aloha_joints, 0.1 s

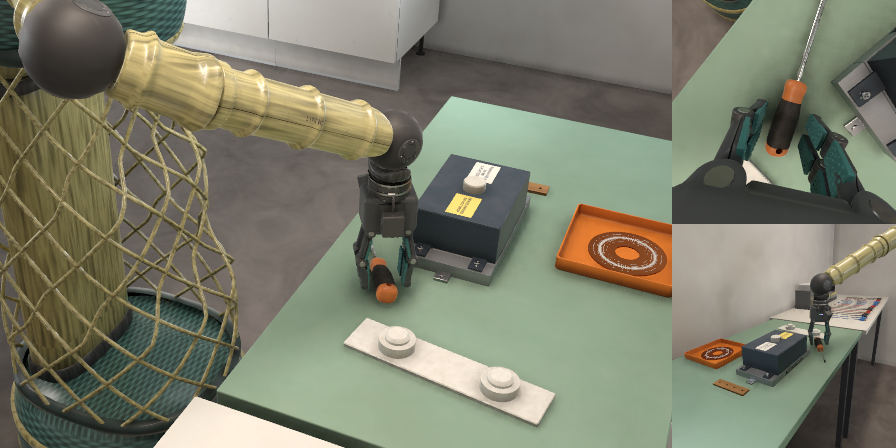R joints 85 48 67 102 -100 -64 116, 708 -244 857, 0 0 -100, 86 51 0, 52. Torso joints 803. Camera 1088 -1362 1701, -32 78 -54, 92 40 3
[1.478, 0.834, 1.167, 1.772, -1.741, -1.119, 2.024, 0.47, 0.803]

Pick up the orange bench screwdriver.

[1.450, 0.830, 1.176, 1.760, -1.761, -1.110, 2.026, 0.47, 0.803]
